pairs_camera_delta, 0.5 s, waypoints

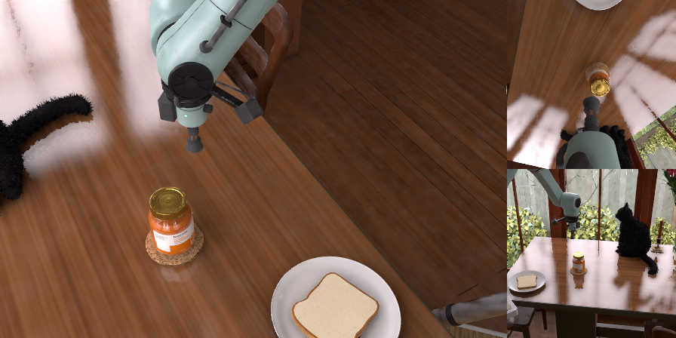R -85 -32 807, -1 69 72, -27 69 -67, 40. Camera 793, 1 -69 -72

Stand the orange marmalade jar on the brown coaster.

position x=+1 y=-1 z=-1 rotation rx=+0.0 ry=+0.0 rz=-0.1
